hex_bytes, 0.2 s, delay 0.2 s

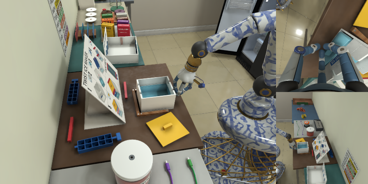R 206 688 728, -25 97 -4, -96 -25 -16, 10, tips 0 -14 146, 11 6 146, -11 6 146. Base. Camera 731, 0 69 73, 100 1 0

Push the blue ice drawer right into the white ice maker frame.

805807803800800800E84800800800800800800800800800800800800
